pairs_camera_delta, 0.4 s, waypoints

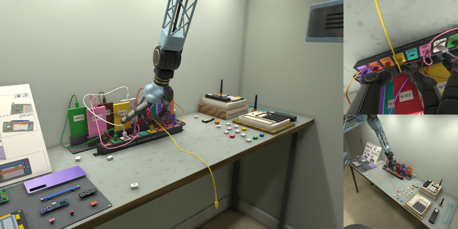R -81 23 1049, -23 82 53, -94 -4 -35, 0, tips 0 -11 175, 30 126 156, 0 13 178, -30 35 181. Base. Camera 1231, 0 -96 -29

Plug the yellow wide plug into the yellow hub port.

position x=+1 y=+6 z=+1 rotation rx=+0.0 ry=-0.3 rz=+0.9 grip=-1 thumb thumb_x=+0 thumb_y=+7 thumb_z=-3 index index_x=+0 index_y=+0 index_z=+0 middle middle_x=+0 middle_y=-10 middle_z=-4 ring ring_x=+0 ring_y=+0 ring_z=+0
